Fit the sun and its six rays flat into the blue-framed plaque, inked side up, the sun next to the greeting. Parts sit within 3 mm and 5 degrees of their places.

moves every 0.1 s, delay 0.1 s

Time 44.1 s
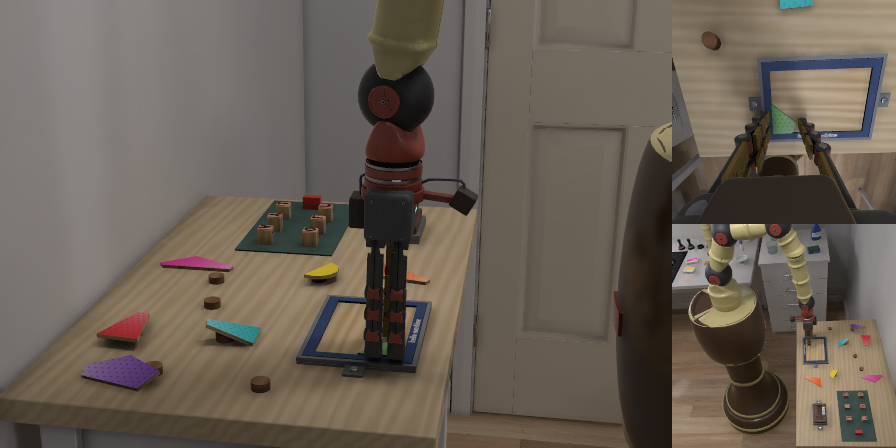C519 R514624520498600500518501598046e542454512

R492483503500500502500
R483488506501499505500
R468493511502499508500
R455497515502499512500
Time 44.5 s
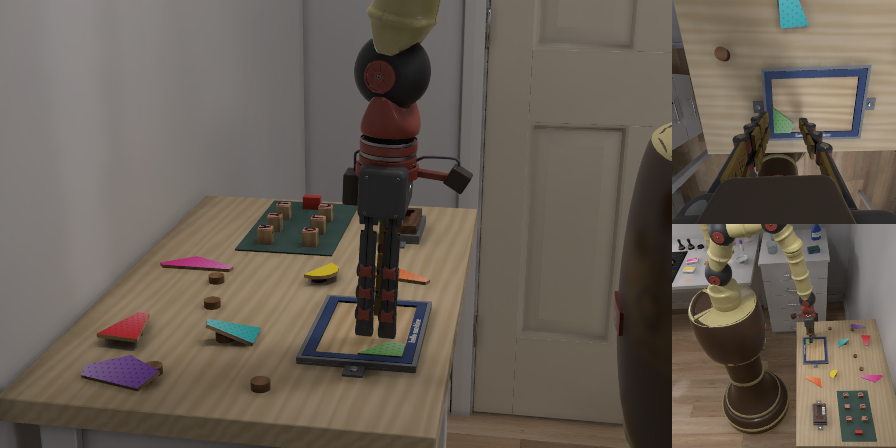C519 R510617521495600500517501598049e545449511

R446499518502498514500
R444499519503498515500
R449500517503499515500
R458503514503499513500
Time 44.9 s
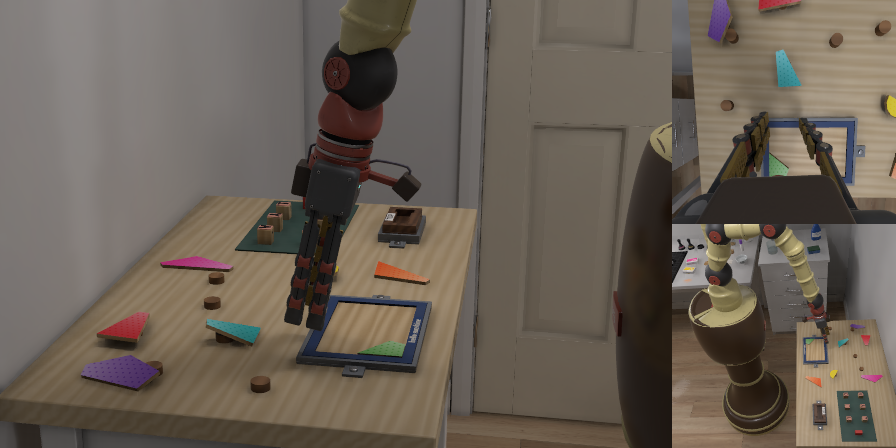C519 R488617528477597503515501599049e548456511

R470506509502499509500
R481508505501499505500
R491507502
R497504501
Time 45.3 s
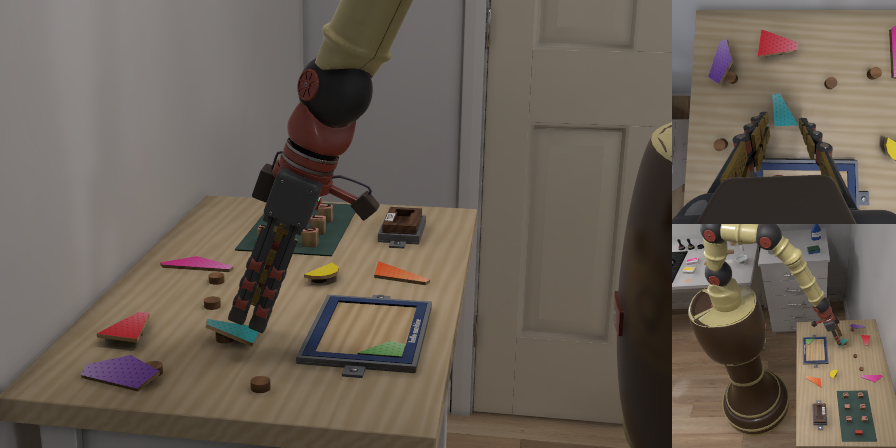C519 R474620532465593505514500599049e552467510

hold
R502499500
hold
hold
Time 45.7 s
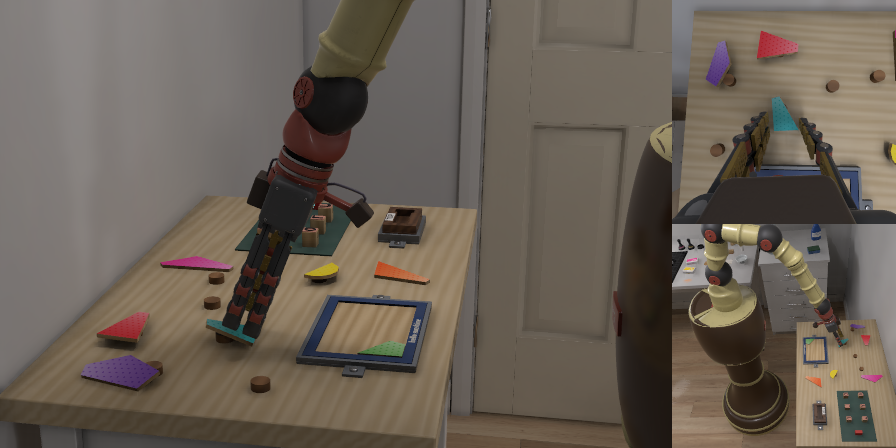C519 R473622532464593505514500599049e552469510

hold
hold
hold
hold
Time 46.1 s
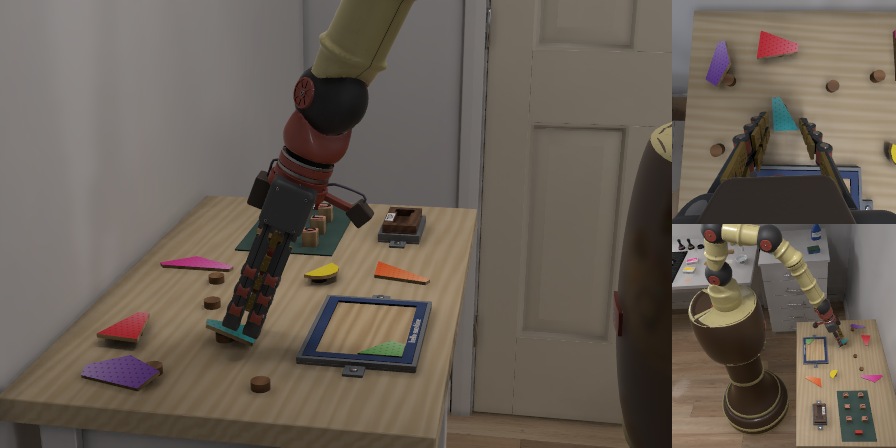C519 R473622532464593505514500599049e552469510

R500500500
R499502500
R498505501
R497507501
R498507500
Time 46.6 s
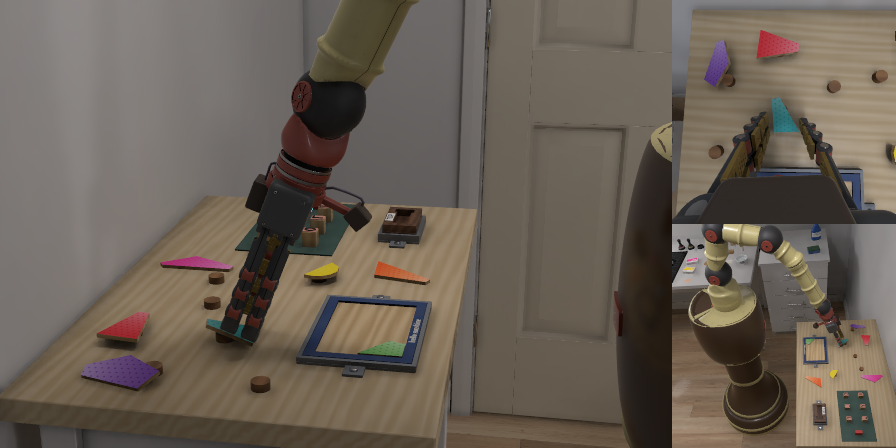C519 R472623533464593505514500599049e551471510

R499504500
hold
hold
R502499500500500501486
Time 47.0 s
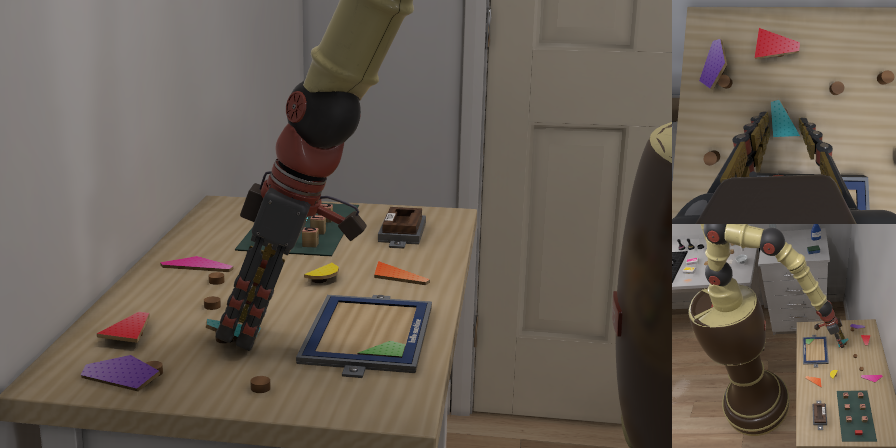C519 R470626533464593505514500599049e550473511

hold
hold
hold
hold
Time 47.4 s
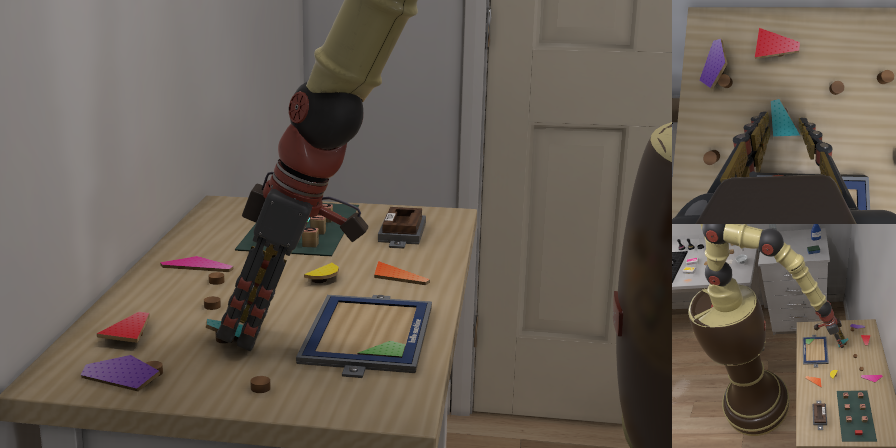C519 R471626533463593505514500599048e551474510

hold
hold
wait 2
R503495500
R504491500
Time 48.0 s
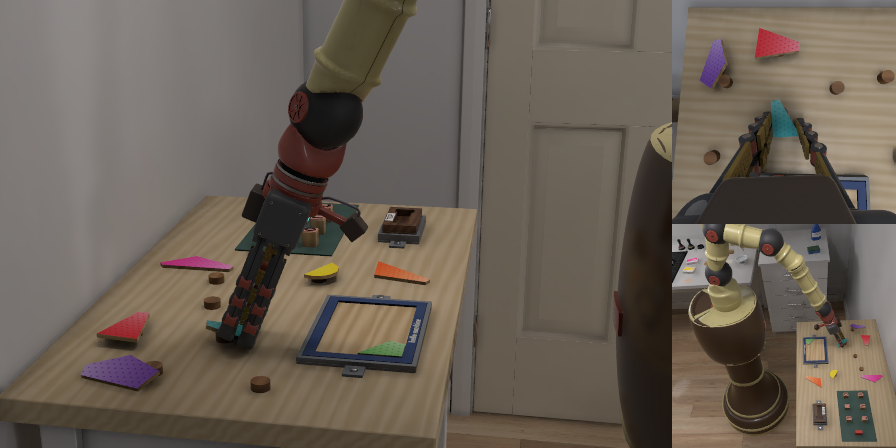C519 R471626533463593505514500599038e551474510

R507483500
R512478500501498499500
R517481502503491497500
R523489505505483494500
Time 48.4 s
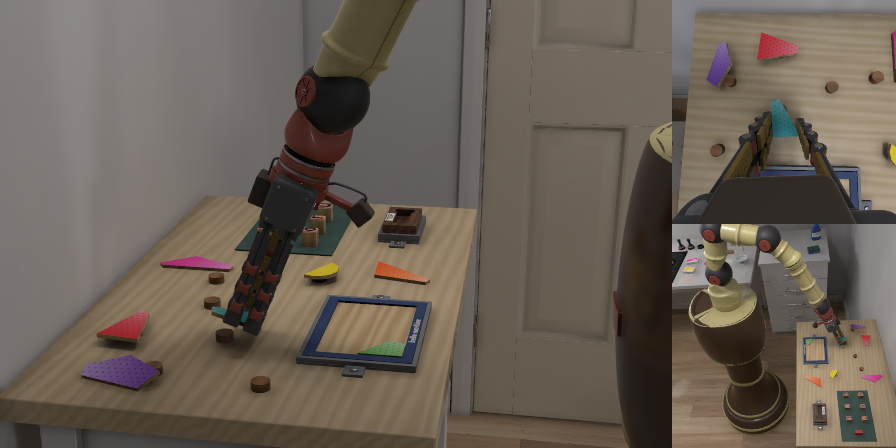C519 R473620533463593505513500599038e554468510

R532496510508473490500
R539497514510464488500
R547499515510457486500
R550499516509454486500
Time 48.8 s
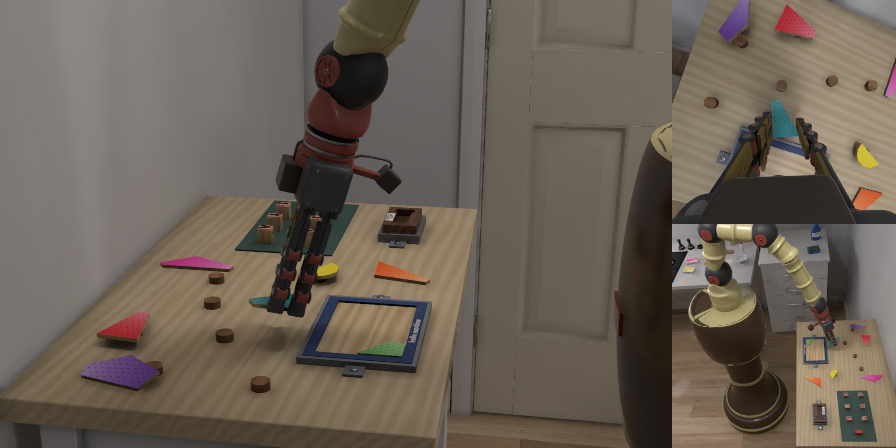C519 R486617536473596503475490596038e556462512

R551499517507453486500
R550499516505453486500
R545501514503457487500
R538503512502463489500
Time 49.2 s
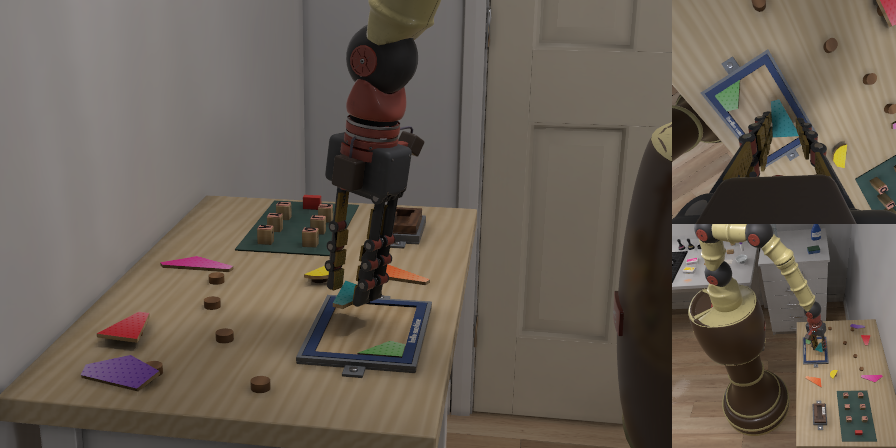C519 R506617543490600501418491557038e561458517

R526508509501474492500
R516512505500485495500
R508512501500493497500
R503507500
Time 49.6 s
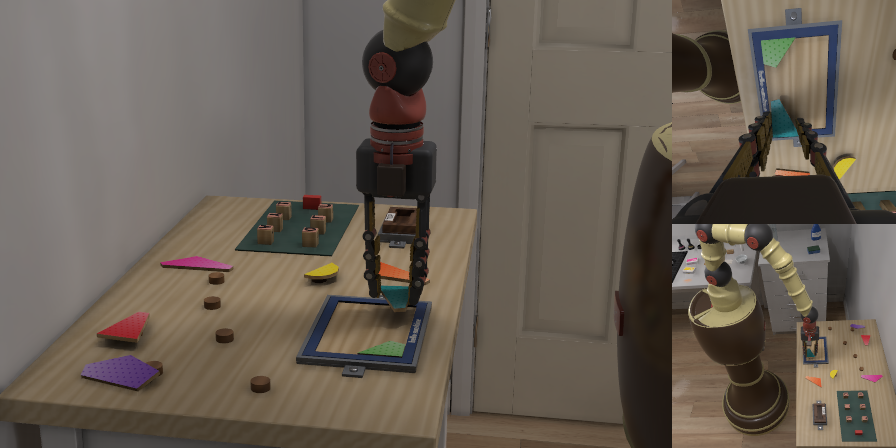C519 R518620547501600500402501521038e561460521

R501502499
hold
hold
hold
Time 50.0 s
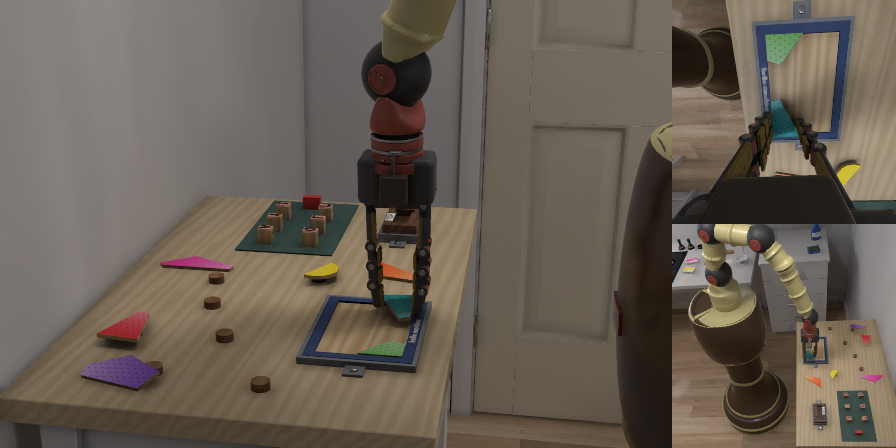C519 R518623548502600500402502519038e560462521

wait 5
R501498499
hold
hold
R501499499
R501501499499500500500
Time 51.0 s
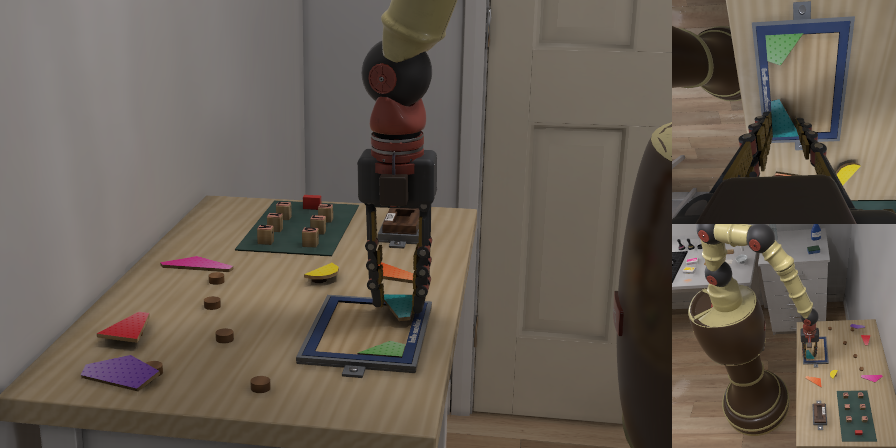C519 R518623547502600501402502519038e560461521

R501503500498499500500
R501503500
R501502500
R502501499
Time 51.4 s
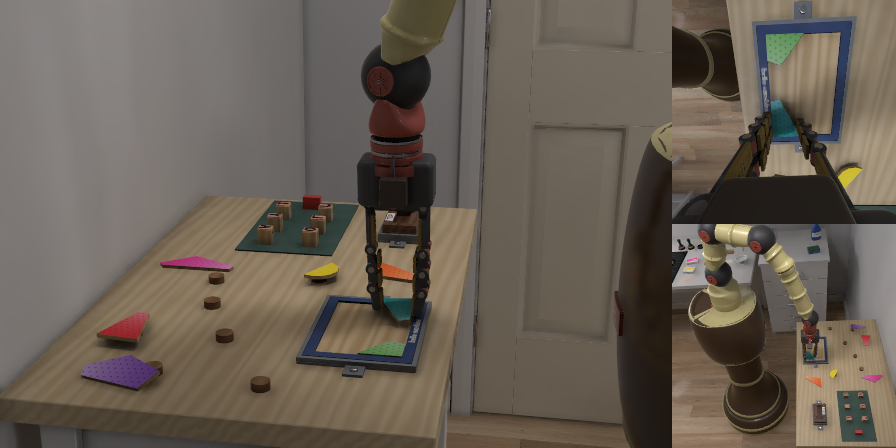C519 R518624548503600499402503518038e559463522

R502500499
R503499500
hold
R502498501
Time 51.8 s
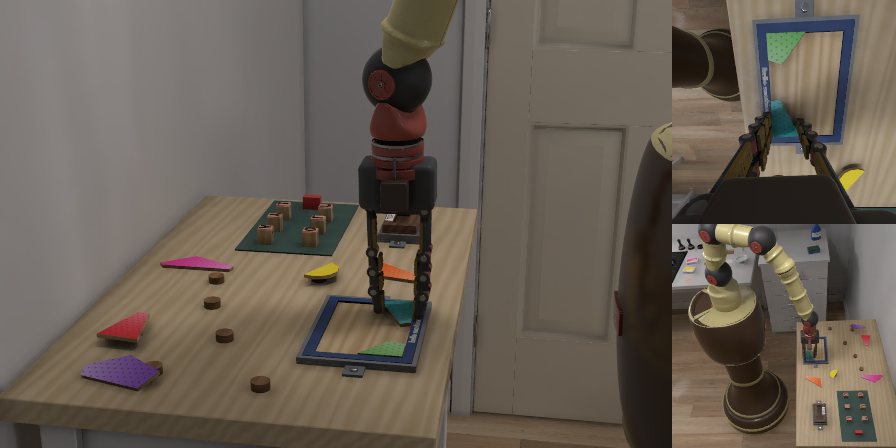C519 R519625548502600499402503518038e559463523

hold
hold
hold
R502499499500500500510
R502499499500500500507
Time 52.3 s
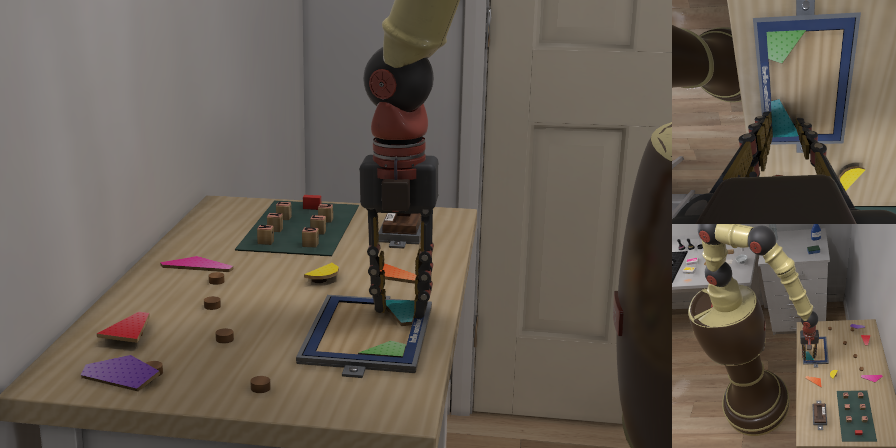C519 R519625548502600499402503518038e559463523

hold
hold
hold
R500498500
